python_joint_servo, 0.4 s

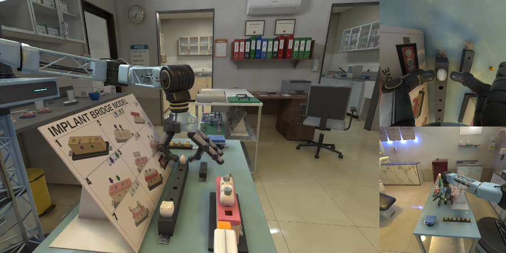R joints -59 101 -89 99 103 89 -48, 744 130 909, 5 1 -100, 99 12 5, 31, tips 0 -28 158, 30 125 157, 0 26 160, -30 125 157. Torso joints 643. Camera 917 -481 1224, -23 93 -29, 97 23 -1
arm.servo_j([-1.023, 1.762, -1.553, 1.733, 1.803, 1.549, -0.832])
arm.gripper.move(0.031)
arm.move_thumb(0.000, -0.028, 0.158)
arm.move_index(0.030, 0.125, 0.157)
arm.move_middle(0.000, 0.026, 0.160)
arm.move_ring(-0.030, 0.125, 0.157)
torso.move(0.643)

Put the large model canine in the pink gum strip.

arm.servo_j([-1.024, 1.762, -1.552, 1.735, 1.805, 1.546, -0.833])
arm.gripper.move(0.022)
arm.move_thumb(0.000, -0.023, 0.158)
arm.move_index(0.030, 0.125, 0.156)
arm.move_middle(0.000, 0.021, 0.160)
arm.move_ring(-0.030, 0.124, 0.158)
